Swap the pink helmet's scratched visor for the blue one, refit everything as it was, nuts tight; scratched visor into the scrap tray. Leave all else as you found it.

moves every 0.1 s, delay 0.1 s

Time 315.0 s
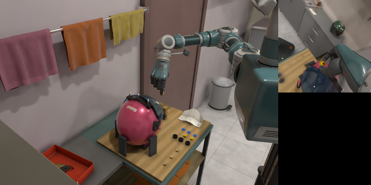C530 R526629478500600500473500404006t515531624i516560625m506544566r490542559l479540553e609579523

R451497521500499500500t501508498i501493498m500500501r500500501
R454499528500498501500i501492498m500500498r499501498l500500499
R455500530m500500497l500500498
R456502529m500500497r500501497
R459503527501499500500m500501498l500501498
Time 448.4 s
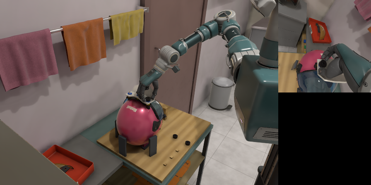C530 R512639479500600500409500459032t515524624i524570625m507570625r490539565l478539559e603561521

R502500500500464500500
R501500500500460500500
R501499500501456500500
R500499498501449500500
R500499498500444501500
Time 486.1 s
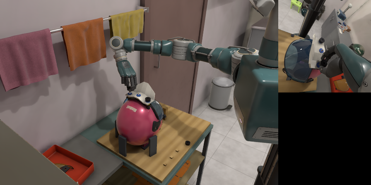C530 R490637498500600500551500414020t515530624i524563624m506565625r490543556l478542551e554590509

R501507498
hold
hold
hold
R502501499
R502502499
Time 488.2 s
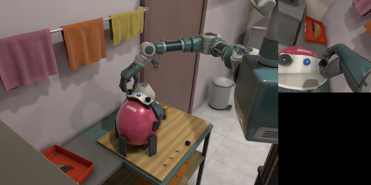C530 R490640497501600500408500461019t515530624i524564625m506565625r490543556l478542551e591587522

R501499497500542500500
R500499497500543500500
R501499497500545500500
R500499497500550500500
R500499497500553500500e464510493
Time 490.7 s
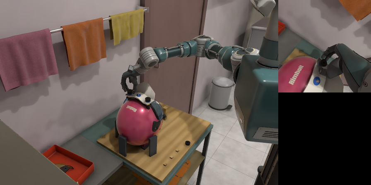C530 R490639497501600500417501556031t515525624i524570625m506571625r490543556l478542551e582590521

R501499499500451501500r500499507l501498506
R500499500500455501500m501500500r500499505
R500499500500458502500r500499505l500500503e506495501
R501498500500459501500r500500502l500500502
R501498501500459501500r500500502
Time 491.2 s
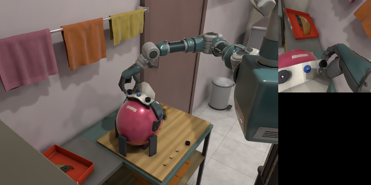C530 R490639497501600500402501478032t515524624i524570625m507570625r490540565l478540558e593586523

R501499500500458501500r500500501
R501500500500454500500l500499501
R501499499501448500500
R500499499501444500500e454509488
R500499498500442501500
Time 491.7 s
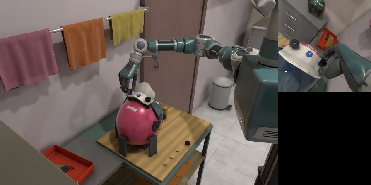C530 R490639498500600500449500414032t515524624i524570625m507570625r490540566l478539560e583589521

R500499498500442500500
R500499498501442500500
R500499499502442500500e446497472
R501499499502442500500e452488473
R501499498502446500500e462477477
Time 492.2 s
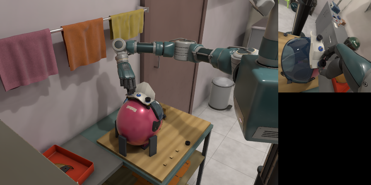C530 R489639498499600499547499412032t515524624i524570625m507570625r490540566l478539560e557591511

R501498499502452500500e470469481
R501498500502460499500e478469484
R501498500502476499500
R501499499501491500500
hold
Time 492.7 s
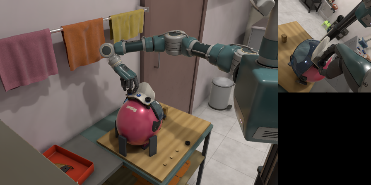C530 R489639497500600500591500459032t515524624i524570625m507570625r490540566l478539560e544579502

R502500499
hold
Rt500502500i500497500m500496500
R501501498t500504500i500495500m500495500
R501502499500501500500i500495500m500495500
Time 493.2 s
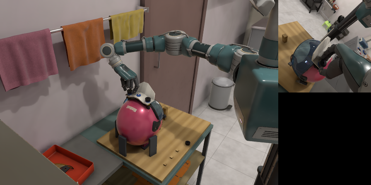C530 R489639498500600500591500459029t515525624i524569625m507568625r490540566l478539560e544579502

Rt500503500
R501500499500502500500t500503500m500497499r500500499
Rt501512497i499494498m499493497r500500497l501501498
R501500499501507500500t502521493i498489496m499488495
R501500499500526500500t502519493r500500497l501501497
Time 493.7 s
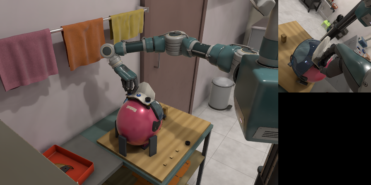C530 R489640498500600500590500457020t515530624i524565625m506566625r490540564l479539559e544580502

R502500499500546500500t502515496i499491498m500489497r500500497e520503516
R503499500500556501500t501512496i499493498m500491497r500500497l500500498
R503499500500558501500t501515496i499492498m500490497r500500497l500500498
R502500500499558501500r500500497l500500498e546502527
R502500499499558500500t501513496i499493498m499491497l500501498
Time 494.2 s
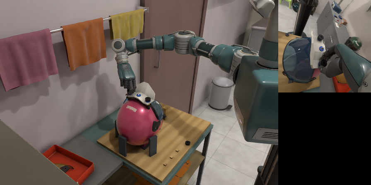C530 R490640498500600501529501404019t515530624i524564625m507565625r490540560l479540555e556581511

R502500499499559500500t501511496i499494498m499492497r500501497l500501498
R502500499499558501500t500509498i499495499m500493498l500501498e553497519
R502499499499555501500t500508498l500501498
R502500498500552501500t500511497i499494498m500492497r499501499
R501500498500547501500t501509497i499494498m499493497
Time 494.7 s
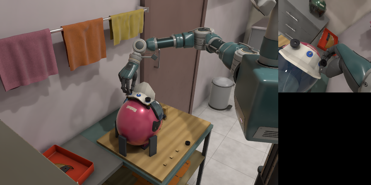C530 R490640497501600500436501424020t515530624i524564625m507565626r490541557l478542552e581580521

R501500498500543501500t501508498i499496499m499494498r500502499
R501500498500540500500t501509498i499496499m500493498
R501500498500538500500t500512497i499494499m500492498
R501500497499538500500m500492497
R501500497499539500500t500511497
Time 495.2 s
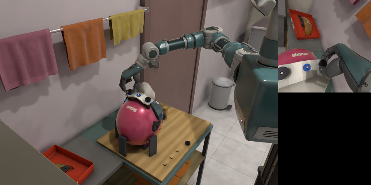C530 R490640497501600500401501486020t515530624i524564625m507565626r490543556l478542551e592579523

R501500497500543500500t501508498i499496499m500494498
R500500497500547500500t501507498i499497499m500495498
R500500497500551500500t501505499
R500500498500555500500i500498499
R500500498500558500500i500497499
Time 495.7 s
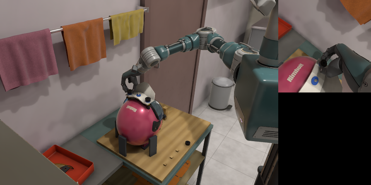C530 R490640497500600500422500562021t514529624i524564625m507565625r490543556l478542551e584580522

R500500498500558499500t501508498
R500500498500546499500t501509498i499496499m499494498
R501500498500524499500t502510497
Rt502511497i499496499m500493498e491488496
R502499499500501499500m500493498
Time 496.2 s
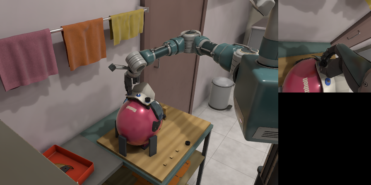C530 R489640497499600500482500598020t515529624i524563625m506565625r490543556l478542551e564582515

Rt501507498i499497499m500494498
hold
Rt500504499i500498499m500497499
R501497498500499500500t500501500i501500500m501500500
R502496498500498500500t500499500i500501500m500501500
R501497498500497500500t500499500i500502500m500501500
